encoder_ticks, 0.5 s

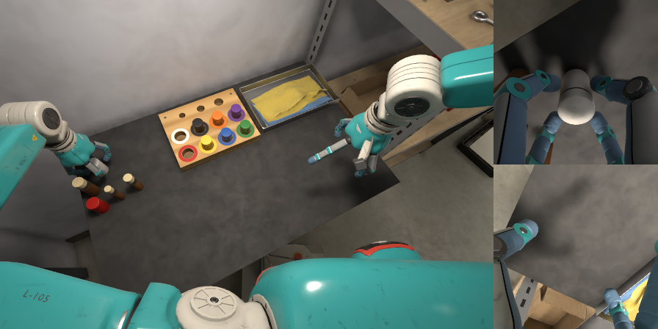R joints 137 26 -115 101 138 -53 55, 370 1 171, 1 0 -100, 95 30 1, 92, tips 0 -53 123, 96 0 108, 0 52 123, -96 0 109. L joints 32 97 -47 81 -78 72 39, 370 646 44, 1 -1 -100, 71 71 0, 43, tips 0 27 123, 28 0 124, 0 -29 124, -29 0 123. Torso joints 403. Base. Camera 122 248 642, 41 -3 -91, 2 -100 4
3603,2340,734,3198,3617,1442,2673,92,0,-53,123,96,0,108,0,52,123,-96,0,109,2407,3152,1510,2970,1162,2871,2486,43,0,27,123,28,0,124,0,-29,124,-29,0,123,403,0,0,2048

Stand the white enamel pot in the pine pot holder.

3603,2340,734,3198,3617,1442,2673,92,0,-53,123,96,0,109,0,53,123,-97,0,108,2407,3153,1510,2970,1162,2871,2486,13,0,18,123,19,0,124,0,-16,124,-19,0,123,403,0,0,2048
